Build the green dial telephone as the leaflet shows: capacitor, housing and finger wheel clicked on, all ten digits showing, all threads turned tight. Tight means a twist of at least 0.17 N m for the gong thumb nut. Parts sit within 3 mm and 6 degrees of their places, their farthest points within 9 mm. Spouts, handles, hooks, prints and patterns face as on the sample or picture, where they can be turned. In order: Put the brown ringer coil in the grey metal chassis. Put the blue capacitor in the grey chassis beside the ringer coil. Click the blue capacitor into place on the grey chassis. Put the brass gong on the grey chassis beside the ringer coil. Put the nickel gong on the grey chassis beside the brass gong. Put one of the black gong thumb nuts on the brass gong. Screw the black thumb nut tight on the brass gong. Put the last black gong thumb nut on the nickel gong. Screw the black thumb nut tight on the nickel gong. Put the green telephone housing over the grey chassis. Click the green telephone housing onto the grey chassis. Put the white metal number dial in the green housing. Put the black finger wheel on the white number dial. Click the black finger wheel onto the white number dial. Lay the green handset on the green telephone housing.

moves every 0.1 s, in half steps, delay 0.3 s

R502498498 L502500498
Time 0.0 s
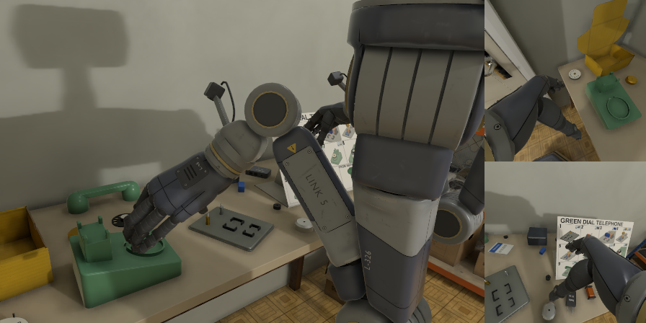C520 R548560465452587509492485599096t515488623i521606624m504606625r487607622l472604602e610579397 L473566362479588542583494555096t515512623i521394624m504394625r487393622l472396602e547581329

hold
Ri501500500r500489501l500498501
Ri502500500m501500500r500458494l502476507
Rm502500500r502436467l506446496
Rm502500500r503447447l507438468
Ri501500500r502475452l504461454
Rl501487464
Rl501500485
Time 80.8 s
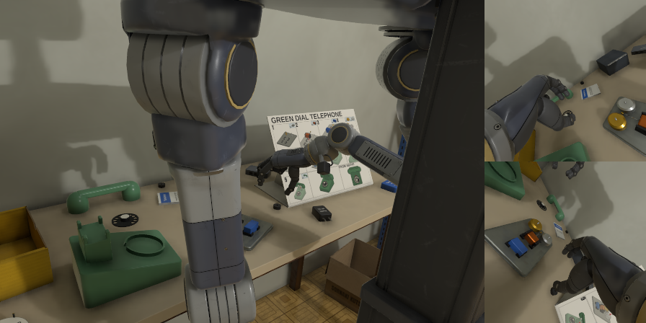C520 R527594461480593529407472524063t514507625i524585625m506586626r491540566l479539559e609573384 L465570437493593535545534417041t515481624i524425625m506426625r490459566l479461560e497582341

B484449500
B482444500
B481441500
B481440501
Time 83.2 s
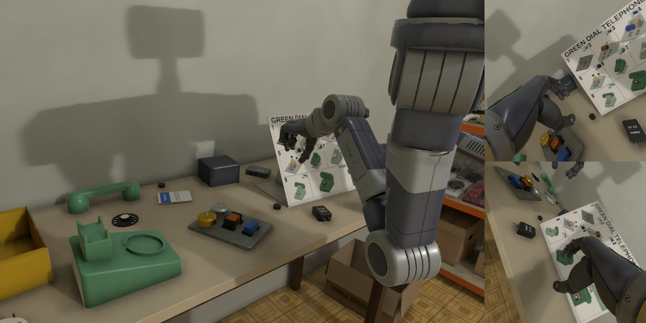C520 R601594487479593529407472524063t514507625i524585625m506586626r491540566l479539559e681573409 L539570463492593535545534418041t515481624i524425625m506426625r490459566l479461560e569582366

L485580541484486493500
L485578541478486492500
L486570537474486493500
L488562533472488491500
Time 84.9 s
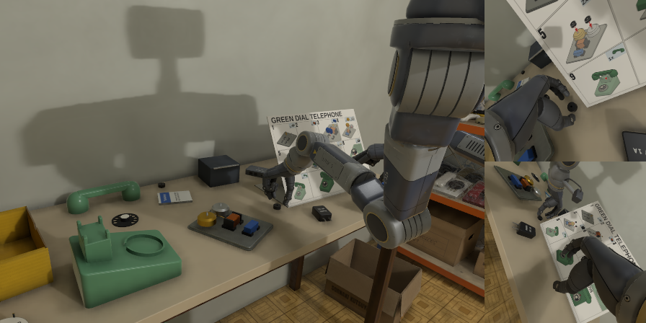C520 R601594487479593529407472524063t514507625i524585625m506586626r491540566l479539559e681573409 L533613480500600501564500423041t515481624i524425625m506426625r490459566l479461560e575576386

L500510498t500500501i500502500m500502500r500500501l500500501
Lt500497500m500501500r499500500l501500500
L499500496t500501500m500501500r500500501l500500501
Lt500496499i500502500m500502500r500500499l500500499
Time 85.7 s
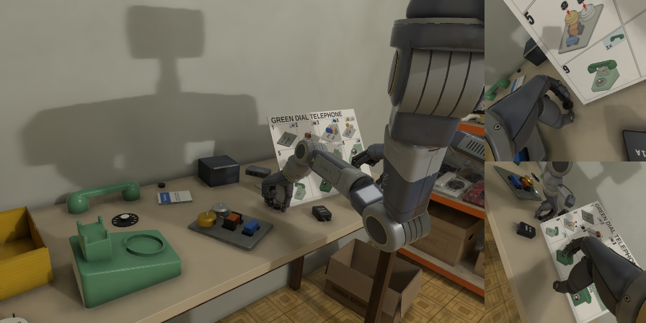C520 R601594487479593529407472524063t514507625i524585625m506586626r491540566l479539559e681573409 L533619479500600500563500422030t515475624i524430625m506429625r490460565l478461559e575576385

Lt500497499i499501499m500500499r499500499l500500499
Lt501492497i499502498m500500498r500500497l500500497
Lt501489496i499504498m500502498
Lm500503499r500500497
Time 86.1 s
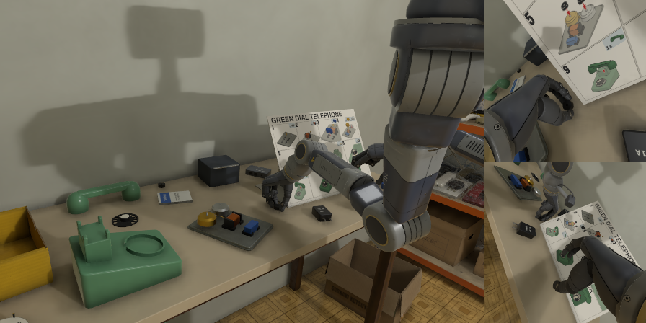C520 R601594487479593529407472524063t514507625i524585625m506586626r491540566l479539559e681573409 L533619479500600500563500422019t515471625i524436626m506436625r490460566l479461560e575576385

Lt501491498i499507499m500505499r500500497l501499497
Lt501492498
Li499507498r500500497
Lr500500497l500500498
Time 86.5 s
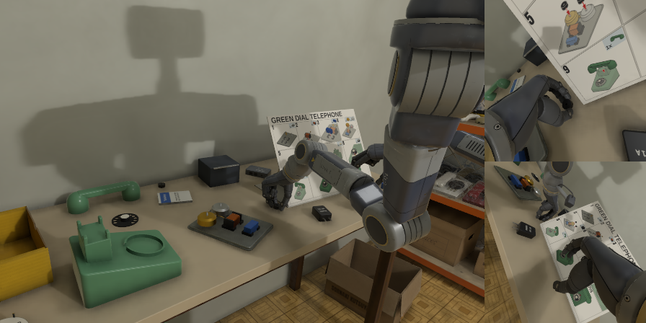C520 R601594487479593529407472524063t514507625i524585625m506586626r491540566l479539559e681573409 L533619479500600500563500422018t515468623i524435625m506436624r490460563l479461557e575576385

hold
Lm500503499r500499497l500500498
L500498498
hold
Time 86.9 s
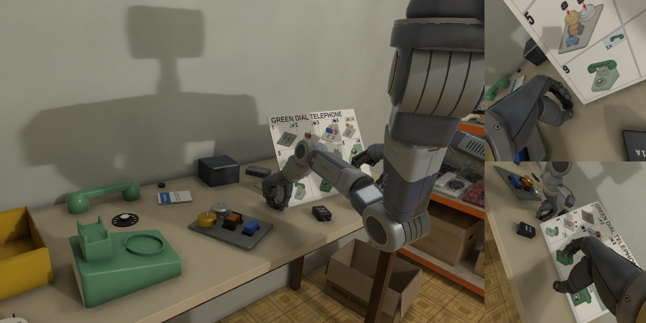C520 R601594487479593529407472524063t514507625i524585625m506586626r491540566l479539559e681573409 L533619479500600500563500422017t515469624i524436625m506437625r490460559l479460553e575576385

L498498498i499505499r499499499l500499499
hold
hold
Lr500499499l500499499
L500486498t501494499i500504499m500502499
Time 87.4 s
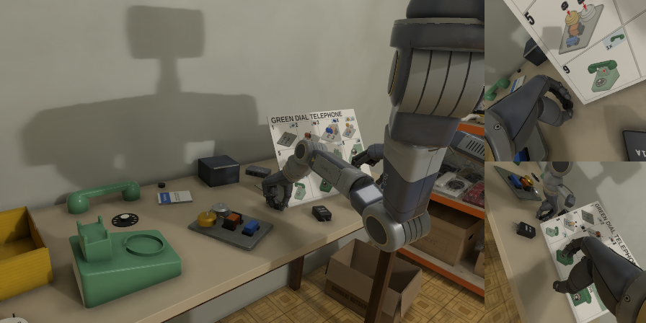C520 R601594487479593529407472524063t514507625i524585625m506586626r491540566l479539559e681573409 L532618479500600500563500422018t515469624i524436625m506437625r490459557l479460552e575576385

L497466496r500499499
L483456487507498505500r500499500
L458458469516496509500
L437466455524496510500
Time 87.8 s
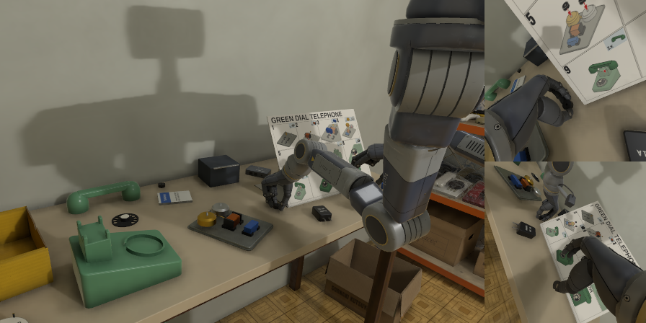C520 R601594487479593529407472524063t514507625i524585625m506586626r491540566l479539559e681573409 L532616479500600500563500422018t515469624i524436625m506437625r490458556l478458551e575576386

L423474447526494511500
L419478446523494512500t501493498
L419480448518494509500
L420480450509494502500t501492498i499506498m500503499
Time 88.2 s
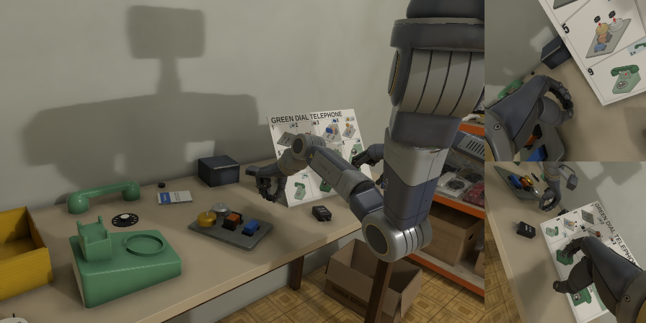C520 R601594487479593529407472524063t514507625i524585625m506586626r491540566l479539559e681573409 L522608473493599514565515425018t515469624i524436625m506437625r490457556l478458551e571580374

L418478452498494498500
L416478454486494492500e499488563
L416478454477494488500t501490498m499504499e493478595
L421484458475494486500t501489497
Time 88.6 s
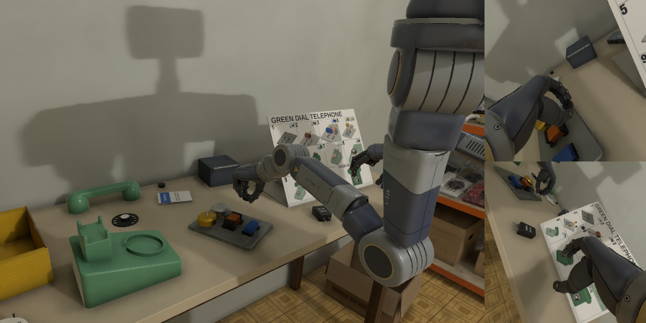C520 R601594487479593529407472524063t514507625i524585625m506586626r491540566l479539559e681573409 L503603462488597523567525430018t516469624i524436625m507437625r490457556l478458551e567581370

L428496462475494488500
L448512471482496491500i499506499m500504499
L477528484491498496500
L495528495
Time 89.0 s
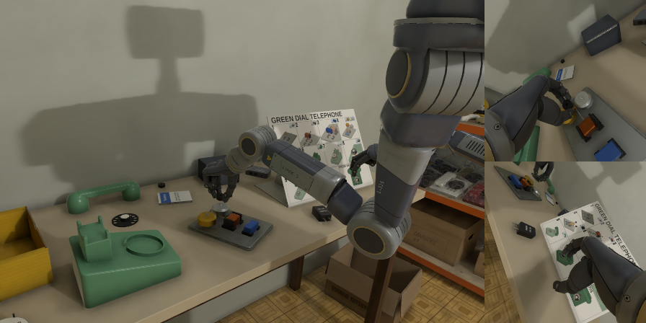C520 R601594487479593529407472524063t514507625i524585625m506586626r491540566l479539559e681573409 L485600452496600507572507431017t516469624i524436625m506437625r490457556l478458551e563576389

L502514498
hold
hold
hold
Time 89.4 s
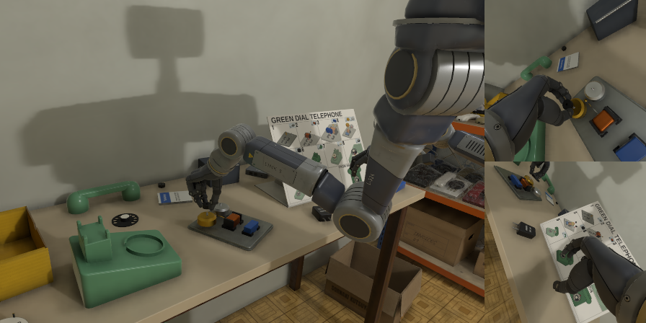C520 R601594487479593529407472524063t514507625i524585625m506586626r491540566l479539559e681573409 L480605449500600500573500431017t516468624i524436626m506437625r490457556l478458551e561575391

hold
L500500498
L502504498502502500500
L502508498i499507497
L502510498502502500500
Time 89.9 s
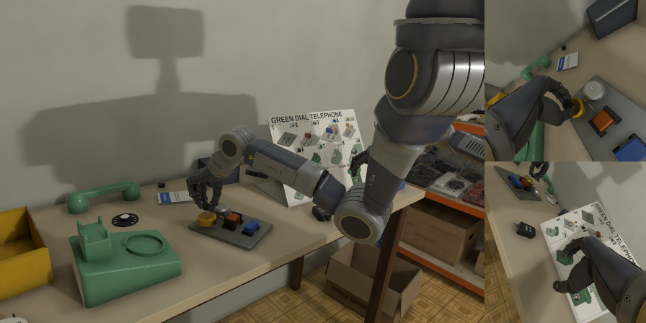C520 R601594487479593529407472524063t514507625i524585625m506586626r491540566l479539559e681573409 L480605449499600500573501432017t516468624i524436626m506437625r490457556l478458551e561575390

L502510498
L500510498
L500510498
L502510498
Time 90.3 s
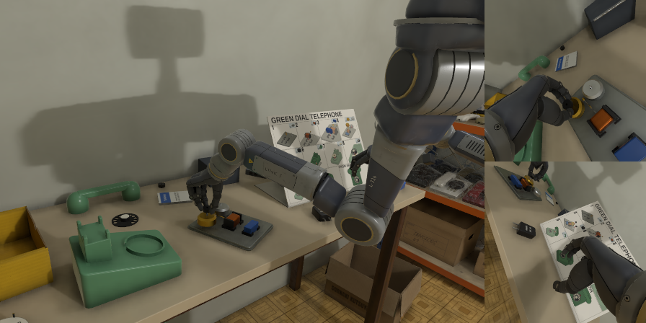C520 R601594487479593529407472524063t514507625i524585625m506586626r491540566l479539559e681573409 L480608449500600501572501430017t516468624i524436625m506437625r490457556l478458551e561576389

L502506500
hold
L500504498500500498500
hold
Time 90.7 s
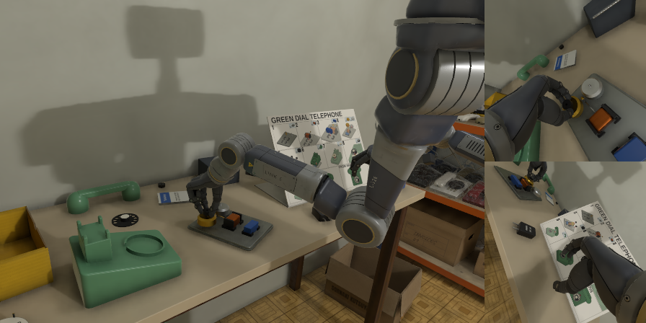C520 R601594487479593529407472524063t514507625i524585625m506586626r491540566l479539559e681573409 L481609449499600502572502431017t516468624i524437625m506437625r490457556l478458551e561576388

hold
L500504500498500500500t501489497i498506499
L500502500496504501500t501488497m500504498
L500502500498522498500
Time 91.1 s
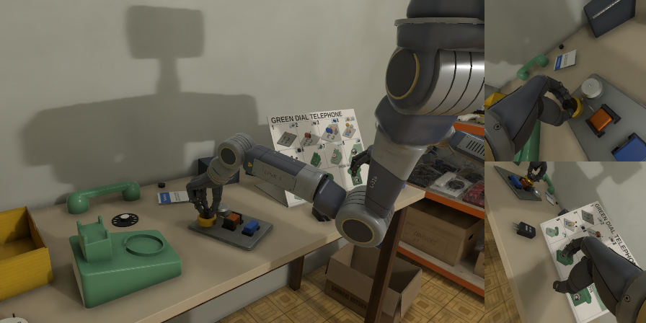C520 R601594487479593529407472524063t514507625i524585625m506586626r491540566l479539559e681573409 L480609449500600502572501431017t515469624i524437625m506437625r490457556l478458551e561576389

L500502500500542498500
L500504500500568500500
L502504498500590500500e446482526
L502502500500598500500
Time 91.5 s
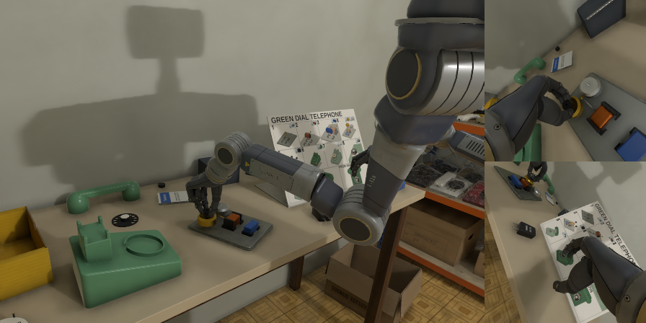C520 R601594487479593529407472524063t514507625i524585625m506586626r491540566l479539559e681573409 L480609449500600500564500423017t516469624i523437625m506438624r490457556l478458551e560576390

L500502500500600500500
L502502500502600500500
L502502500502600500500
L502502500500602500500t499488496m501503499
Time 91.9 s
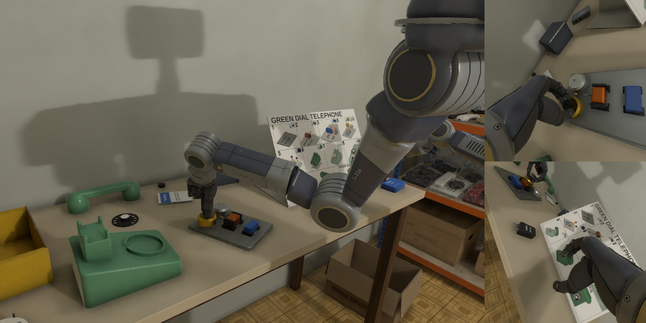C520 R601594487479593529407472524063t514507625i524585625m506586626r491540566l479539559e681573409 L480609449500600499493499400017t516469624i523437625m506438624r490457556l478458551e544570396

L502502500500598498500t499490497i500504499m500502500
L502502498500578498500t499497499i500502500m500501500
L504502497500552500500t500501500i500499500m500499500
L504502499500510500500t500502500i499498500m500498500
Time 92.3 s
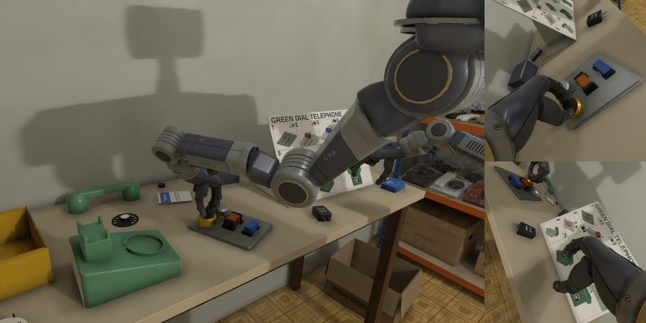C520 R601594487479593529407472524063t514507625i524585625m506586626r491540566l479539559e681573409 L480609449500600500427500432017t516469624i524437625m506438624r490457556l478458551e525558400

L502502498500466500500t500503500i499496500m500496500
L504500497500428500500e566556492
L504498497500404500500t500502500i500498500
L502498498500396500500
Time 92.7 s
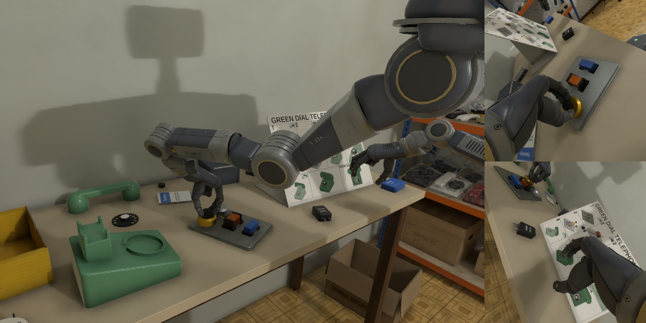C520 R601594487480593529407472524063t514507625i524585625m506586626r491540566l479539559e681573409 L480610449500600500421500438022t516472624i523435625m506436624r490457556l478458551e522556400

L502498498500396500500t500501500r500501501l500501501
L500498498500396500500t499501500m500499500r500502504
L500498498500396502500m500498501r500501504l501502505e586534472
L500498500500396502500i501499500r500502504l501501503
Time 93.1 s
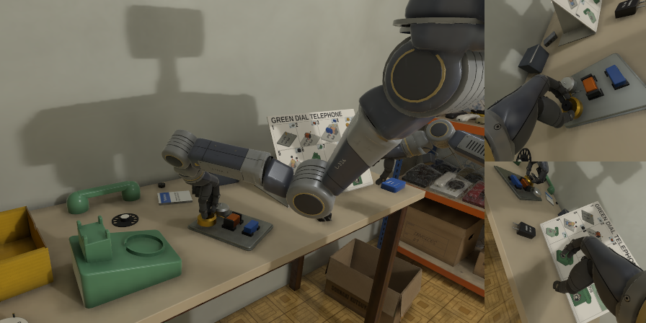C520 R601594487479593529407472524063t514507625i524585625m506586626r491540566l479539559e681573409 L481610449501600500486500401025t516474624i523433625m506434624r490457556l478458551e542569396

L502498500500398500500r500501505l501502504e564514484
L502498500500402500500r500501505l500501505
L500500500500404500500t499498500i500501500m501502500r500500505
L500500500500418500500t499495500i500505500m501505500e532484529
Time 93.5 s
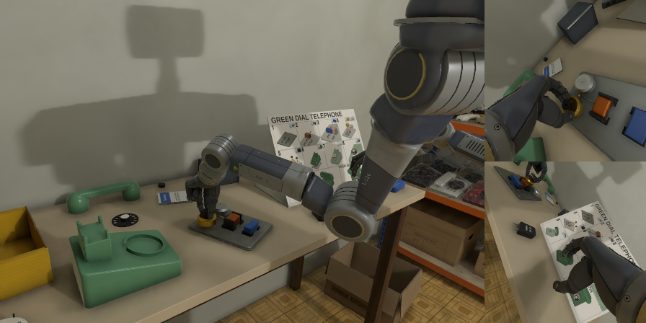C520 R601594487479593529407472524063t514507625i524585625m506586626r491540566l479539559e681573409 L480610449501600500561500421027t516474624i524432625m506432625r490460561l479460555e559575390

L502498502498436500500
L502500502498476500500t500499500i500501500m500501500
L502500500500524500500t501495499i499501500m499502499r500500499
L500500498500562498500t502490498i499503499m499505498r500500497l501499498e474516470
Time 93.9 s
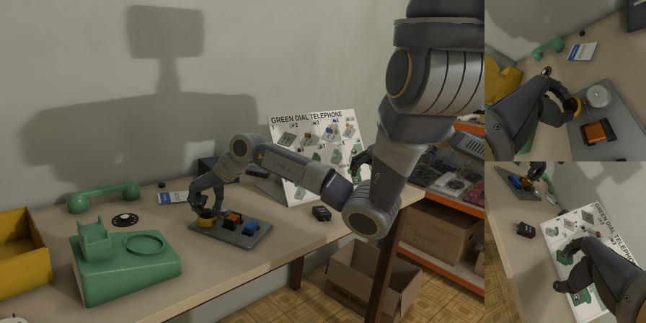C520 R601594487479593529407472524063t514507625i524585625m506586626r491540566l479539559e681573409 L480609449500600500596500471021t515471624i524436625m507436626r490460566l478461559e567573394

L498498498500586500500t501488496i499505498m500506497e447522457
L500498498500598500500t500489497r500500497l501499497e431518456
L502500498500602500500t498487496i500505499m500506498r500500497e429504478
L500500498502602498500t498488497r500500497l500500498
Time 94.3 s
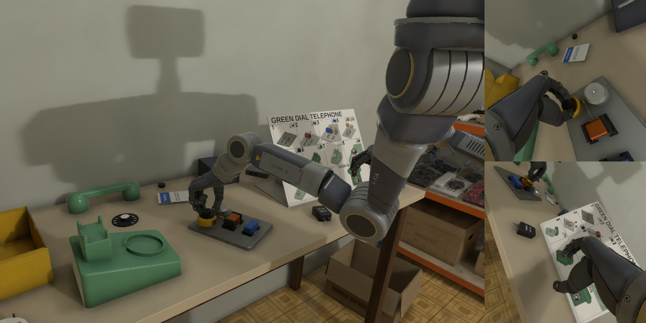C520 R601594487479593529407472524063t514507625i524585625m506586626r491540566l479539559e681573409 L480609449500600500577500437018t517470624i523437625m506437625r490460564l479460558e561576388

L500498500502604498500r500500497l500500498
L500498500502606500500i499504499r500500497l500500498
L500500500502606500500l500499498
L500500500502606498500r500499497l500499498
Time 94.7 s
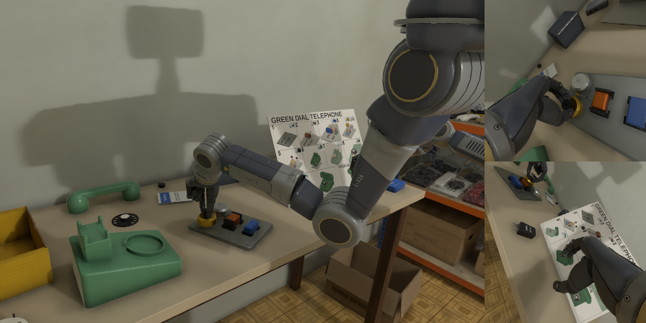C520 R601594487479593529407472524063t514507625i524585625m506586626r491540566l479539559e681573409 L480610449500600499520499402017t516469624i524438625m506437625r490460561l479460556e550576387

L500498500500608498500
L500498500500594500500t498487496l500499498
L502498500502572500500
L502498498500546500500r499499499
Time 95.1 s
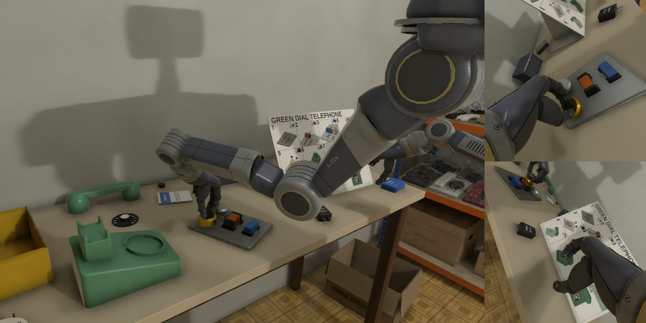C520 R601594487479593529407472524063t514507625i524585625m506586626r491540566l479539559e681573409 L480610449500600500443500418017t516470624i523438625m506438625r490459558l479459553e531566394

L502498500500520500500
L502498500
Lt497488496m500505498r500498499
hold
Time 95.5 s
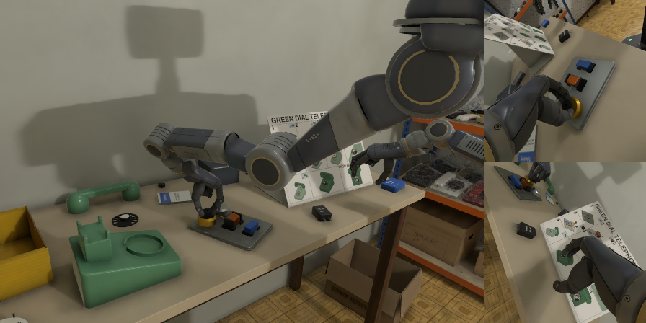C520 R601594487479593529407472524063t514507625i524585625m506586626r491540566l479539559e681573409 L480610449500600500412500453017t516469624i523438625m506438625r490458557l478458551e517553398

Lt498494498i500502499m500503499r500499500
L502494502498502500500t501500500i500500501m500501500r500501500
L502494502498490500500t501501500i500498500m500499500
L502494502498466500500t500502500i500497500m500497500r500501500
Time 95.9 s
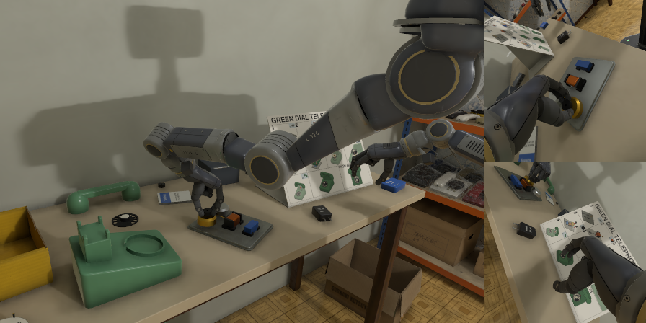C520 R601594487479593529407472524063t514507625i524585625m506586626r491540566l479539559e681573409 L480610449500600501412500453017t516470624i523438625m506437625r490457556l478458551e517553398

L502496500500438500500t499503500i500496500m500496500
L502498498500414500500i500497500
L502500498500400500500i500499500e587566478
L502498498500396500500i500499500m500499500r500501502l500501502
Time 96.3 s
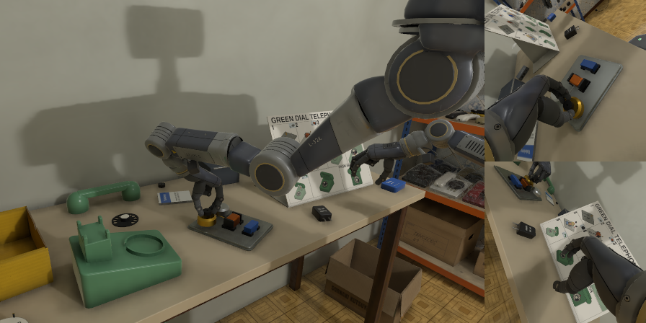C520 R601594487480593529407472524063t514507625i524585625m506586626r491540566l479539559e681573409 L480609450500600500426500433023t516473624i524435625m506435625r490458556l478458551e523559396

L502498498498394500500
L502498498498394500500r500502503l500501504
L500498498500398502500t499500500i500499500r500501506l501501504
L500498500500402502500l500500503e563520478
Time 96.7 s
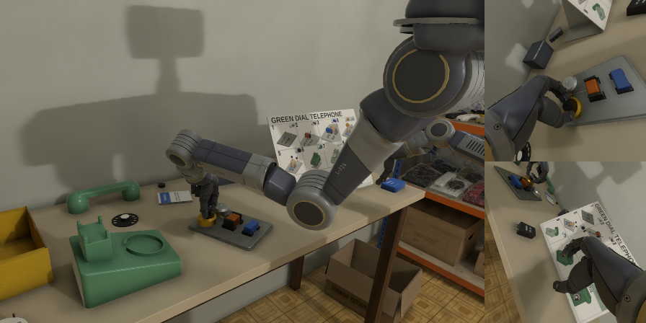C520 R601594487480593529407472524063t514507625i524585625m506586626r491540566l479539559e681573409 L480609449501600499486499401026t516474624i524433625m506433625r490459557l478459552e537570392

L502498500500404500500l500500502
L502498500500404500500r500500502l500500502
L500498500500408502500t500495500i500504500m500505500r500500503l501501503
L500500500500424502500e520488529
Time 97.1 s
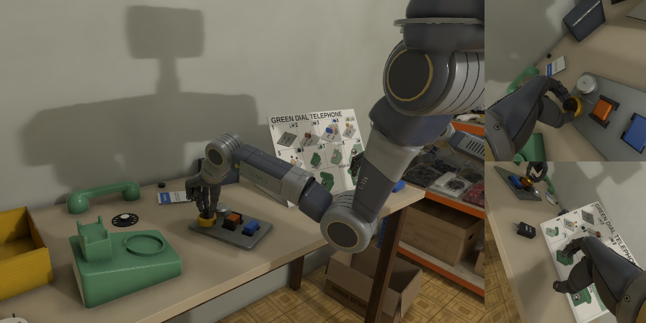C520 R601594487479593529407472524063t514507625i524585625m506586626r491540566l479539559e681573409 L480609449501600499559499419027t515475624i524432625m506432625r490460563l478460556e553577385

L502500500500450500500t500495500i500504500
L502500502500496500500t500497499i500500499m500500499
L500500500498538498500t501493498i500501499m500502498r500499498l500500498
L500500498500572498500t501489497i499503499m500505498r500500497e472512471
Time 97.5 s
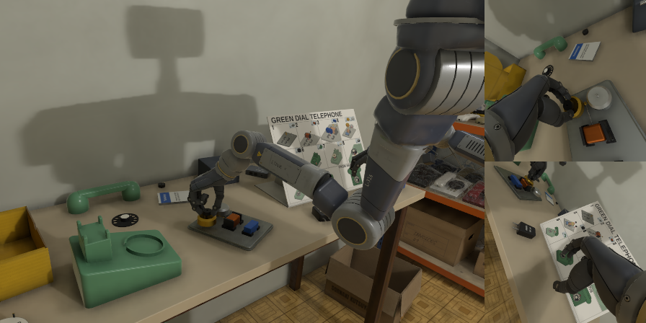C520 R601594487479593529407472524063t514507625i524585625m506586626r491540566l479539559e681573409 L480609449500600500596500472020t515472625i524436625m506436626r490460566l479461559e561576388

L500498498500592500500m500505498l501500497e450512458
L500498498500600500500t499489497i499504500m500505499r500500497e437504467
L500500498502602498500t499488497i500504499m500506498r500500497l501499498
L500500498502604498500r500500497l500500498
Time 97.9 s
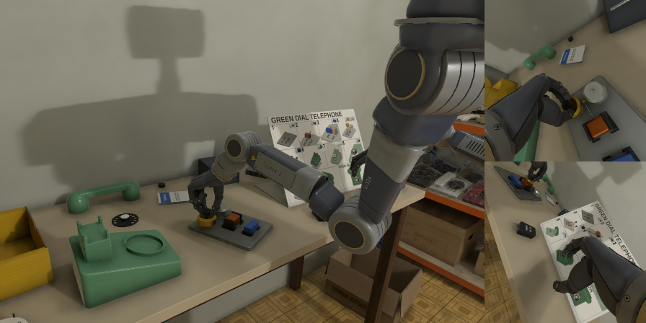C520 R601594487479593529407472524063t514507625i524585625m506586626r491540566l479539559e681573409 L481609449500600499578499438018t516470624i523437624m506437625r490460564l479461558e558577385

L500500500502606500500r500500497l500500498
L498500500502606498500r500500497l500500498
L498498500502608498500
L500498500502608498500t498487496r500499497l500499498
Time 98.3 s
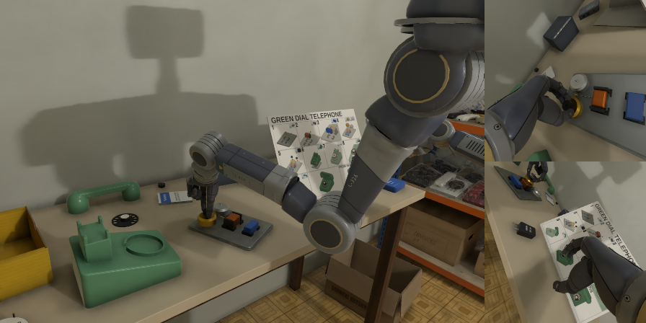C520 R601594487479593529407472524063t514507625i524585625m506586626r491540566l479539559e681573409 L481609449500600499502499400017t516470624i524438624m506438625r490460561l479460555e541574384

L500498500502604498500t498490497i499502500m500503499r500499498
L500498500502586500500t499496499i500501500m500501500r499500500l501500500
L500498500500560500500t500501500i500499500m500499500r500501502l500501501
L502498500500514500500t500502500i500499500m500498500
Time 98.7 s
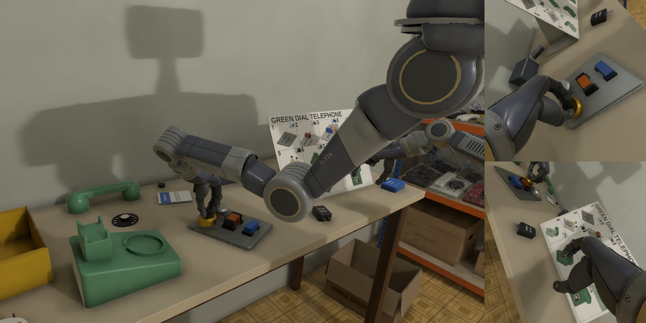C520 R601594487479593529407472524063t514507625i524585625m506586626r491540566l479539559e681573409 L480609449500600499429500429017t517470624i524438625m506438625r490459557l479459552e521561392

L502498500500470500500t499503500i500497500m500497500
L502498500500432500500m500497500
L502498498500406500500t499502500i500499500
L503500495500396500500
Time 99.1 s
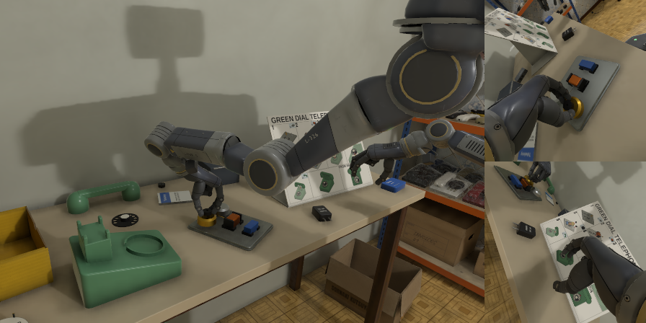C520 R601594487480593529407472524063t514507625i524585625m506586626r491540566l479539559e681573409 L480609449500600499417500444021t517473625i524437625m507436625r490460559l478460553e516555395

L502498498500396500500t499501500i500499500m500499500r500500502l500500502
L502498500500396500500t499500500i500498500m500498500r500499504l501500504
L500498500500396502500t499500500r500500503
L500498500500398502500r500500502l500500504
